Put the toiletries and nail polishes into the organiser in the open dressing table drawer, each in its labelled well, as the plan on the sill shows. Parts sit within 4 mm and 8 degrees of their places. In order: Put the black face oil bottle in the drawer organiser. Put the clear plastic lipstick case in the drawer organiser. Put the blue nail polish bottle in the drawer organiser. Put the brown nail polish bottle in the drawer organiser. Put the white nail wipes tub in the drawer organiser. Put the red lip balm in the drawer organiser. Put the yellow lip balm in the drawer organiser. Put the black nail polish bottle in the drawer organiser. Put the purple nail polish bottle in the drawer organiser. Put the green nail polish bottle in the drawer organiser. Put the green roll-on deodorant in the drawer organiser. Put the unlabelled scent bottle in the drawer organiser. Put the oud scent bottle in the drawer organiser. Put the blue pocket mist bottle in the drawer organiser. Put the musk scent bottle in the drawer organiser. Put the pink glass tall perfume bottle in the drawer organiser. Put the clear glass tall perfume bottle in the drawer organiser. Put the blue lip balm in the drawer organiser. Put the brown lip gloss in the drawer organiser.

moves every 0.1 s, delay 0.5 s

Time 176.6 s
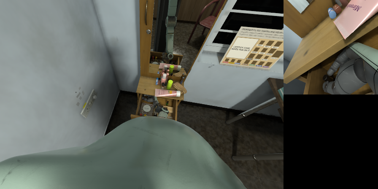C559 R503742385412531536544523587008t519537649i521575650m508552590r486548580e516660282

Rt501504499i501494498m500500499r500500499
Rt502509497i502490496m500500496r500500497
Rt502513496i503486495r500500496
Ri502488496m500500496r500500496
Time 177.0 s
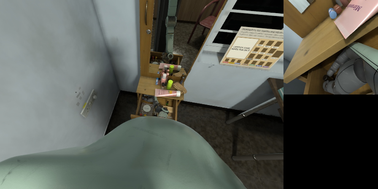C559 R502742385412531536544522587004t519539649i521572651m508552590r486548580e516660282

Rt501513496i501487496m500500496r500500496
Ri501487496m500500496r500500497
Rm500500496r500501497
R500500500m500500496r500501497
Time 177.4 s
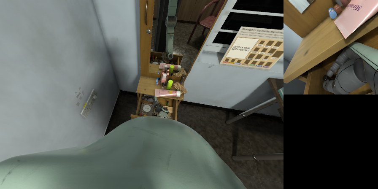C559 R502742385412532536544522587002t519540649i522570650m508552587r486548578e516660282

R502499497497501502500
R504498494493501504500m500500497r500501497
R505496492491504505500m500500497r500501497
R505493492490508505500
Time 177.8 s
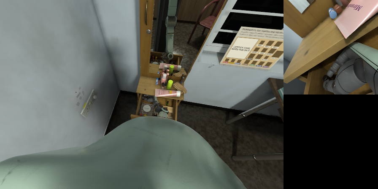C559 R502742385412532536544522587001t519541649i521570650m508553583r486548573e516660282

R504493492490510505500m500501498r500502498
R503491491492513504500
R502489490494515503500
R500487489495517502500
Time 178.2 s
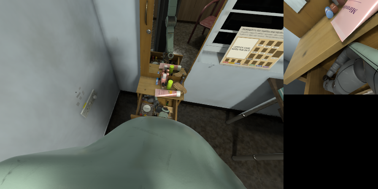C559 R504741383412531536545530584001t519541649i521570650m508553579r486550570e515661279

R498483486496515502500
R497478480495509502500
R495475477494504502500
R493467481495497499500
